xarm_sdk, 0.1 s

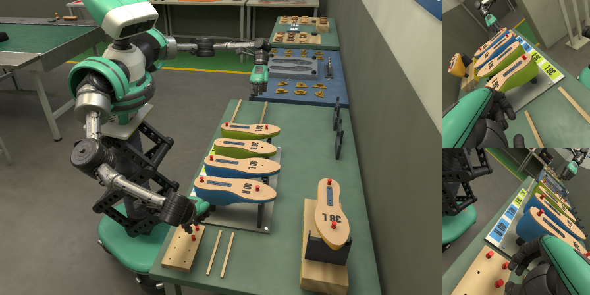R 448 -501 81, 1 8 -100, 1 100 8, 15, tips 15 32 125, 24 62 125, 6 62 125, -10 41 66, -21 39 59. L 529 196 169, -1 0 -100, 1 100 0, 13, tips 17 -27 107, 17 -66 108, 6 -43 74, -10 -40 66, -22 -39 59. Base. Camera 700 -1124 802, -20 80 -56, 97 22 -3
right.set_servo_cartesian([448.3, -501.5, 80.7, 175.5, 0.4, 179.5])
right.set_gripper_position(136)
right.move_thumb(14.6, 31.8, 124.7)
right.move_index(23.6, 62.2, 125.3)
right.move_middle(6.2, 62.1, 125.2)
right.move_ring(-10.0, 40.6, 66.2)
right.move_little(-21.2, 39.4, 59.4)
left.set_servo_cartesian([529.3, 196.2, 168.8, 179.7, -0.4, 179.2])
left.set_gripper_position(114)
left.move_thumb(17.0, -27.1, 106.5)
left.move_index(17.3, -66.5, 107.9)
left.move_middle(6.0, -43.3, 73.9)
left.move_ring(-9.7, -40.3, 65.9)
left.move_little(-21.5, -38.8, 59.3)
base.move(0.0, 0.0, 0.0)

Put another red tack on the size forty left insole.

right.set_servo_cartesian([448.5, -501.6, 59.3, 175.8, 0.4, 179.5])
right.set_gripper_position(137)
right.move_thumb(14.5, 31.7, 124.7)
right.move_index(23.6, 62.3, 125.3)
right.move_middle(6.1, 62.1, 125.2)
right.move_ring(-10.0, 40.6, 66.4)
right.move_little(-21.7, 39.5, 58.9)
left.set_servo_cartesian([529.4, 196.4, 168.7, 179.7, -0.4, 179.2])
left.set_gripper_position(113)
left.move_thumb(16.9, -27.0, 106.5)
left.move_index(17.1, -66.3, 107.8)
left.move_middle(5.7, -43.2, 74.4)
left.move_ring(-9.8, -40.0, 66.2)
left.move_little(-20.7, -39.5, 59.3)
base.move(0.0, -0.1, 0.0)
